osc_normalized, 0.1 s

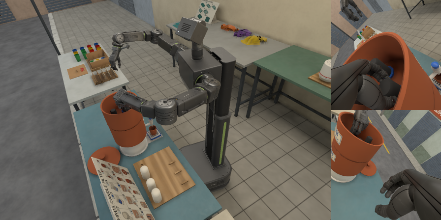R 520 -360 1185, 0 0 -100, 71 71 0, 22, tips 13 22 105, 20 57 105, 5 56 105, -8 34 56, -18 33 50. L 521 23 1086, 0 2 -100, -13 99 2, 29, tips 13 -19 104, 20 -61 105, 5 -61 105, -8 -34 52, -17 -33 46. Base. Camera 456 965 1858, -13 -74 -66, -96 27 -11

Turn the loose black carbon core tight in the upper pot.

[0.000, -0.002, -0.001, 0.000, 0.000, 0.000, 0.44, 0.000, 0.000, 0.000, 0.000, 0.000, 0.000, 0.000, 0.000, 0.000, 0.000, 0.000, 0.000, 0.000, 0.000, 0.000, -0.002, -0.003, -0.001, -0.012, 0.014, -0.270, 0.65, -0.004, 0.029, 0.011, 0.001, -0.016, 0.008, 0.000, -0.017, 0.005, 0.000, 0.000, 0.000, 0.000, 0.000, 0.000, 0.000, 0.000, 0.000]
